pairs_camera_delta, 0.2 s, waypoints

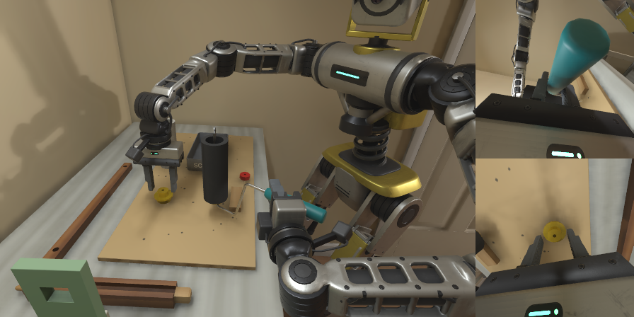R -194 71 669, -4 88 48, -100 -6 4, 48. L 73 67 521, -6 -49 87, -3 87 49, 25. Base. Camera 448, 4 -88 -48

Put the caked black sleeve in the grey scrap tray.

R: position x=+5 y=-31 z=-16 rotation rx=-1.4 ry=+0.4 rz=+0.2 grip=+40 | L: position x=+0 y=-1 z=+0 rotation rx=+0.2 ry=-0.1 rz=+0.3 grip=-25 | base forward=+0 left=+0 turn_left=+0.0
